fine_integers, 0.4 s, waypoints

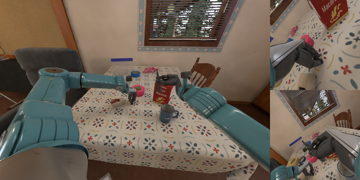R 551 297 279, -14 96 -26, 99 16 4, 10, tips 17 32 124, 23 57 126, 4 57 125. L 525 495 37, 0 0 -100, -96 -30 0, 11, tips 16 -32 125, 24 -59 126, 6 -59 126. Camera 196 68 481, 54 64 -54, 77 -64 0
55086,29716,27910,-12419,-15114,-10089,996,1727,3222,12407,2326,5734,12553,355,5703,12509,52523,49509,3701,25285,-18643,15,1142,1557,-3216,12482,2376,-5856,12552,646,-5860,12595

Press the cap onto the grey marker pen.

55127,29641,27880,-12417,-15114,-10088,0,2294,6220,11098,1973,3636,11567,455,5107,12210,52545,49510,3753,25272,-18549,236,0,1677,-4709,12037,2249,-5138,12382,596,-5163,12289
